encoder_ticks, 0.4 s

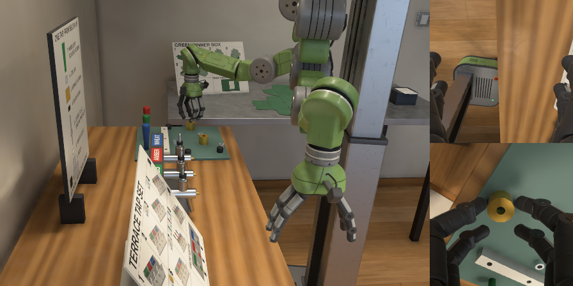R joints 23 -20 72 47 138 122 -23, 450 -352 67, 0 0 -100, -74 67 1, 30, tips 18 -23 147, 18 23 147, -18 23 146, -18 -23 146. L joints 85 -21 83 52 115 154 -142, 115 596 189, 0 0 -100, 99 13 0, 126, tips 18 74 147, 18 -74 147, -18 -74 147, -18 74 147. Torso joints 760. Base. Camera 278 1280 648, 4 -92 -39, -100 -6 4
2307,1815,2862,2585,3618,3437,1787,30,18,-23,147,18,23,147,-18,23,146,-18,-23,146,3017,1814,2996,2643,3357,3796,427,126,18,74,147,18,-74,147,-18,-74,147,-18,74,147,760,0,0,2048

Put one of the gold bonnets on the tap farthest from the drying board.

2308,1833,2815,2583,3644,3391,1812,30,18,-23,147,18,23,147,-18,23,147,-18,-23,146,3017,1814,2996,2643,3358,3796,427,126,18,74,147,18,-74,147,-18,-74,147,-18,74,147,760,0,0,2048
